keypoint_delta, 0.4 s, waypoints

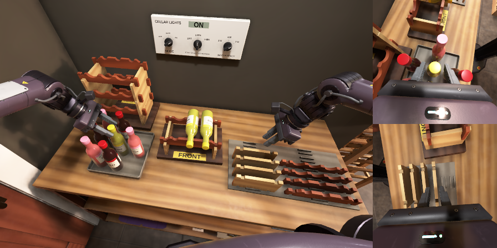R 309 546 374, -33 94 6, 17 0 98, 23. L -297 539 423, 59 81 2, 2 0 -100, 48. Base. Head -12 50. Camera 725, 0 77 64, 100 0 0

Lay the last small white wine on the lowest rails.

R500500500 L501500500498500541500500461 B500500500 E501500
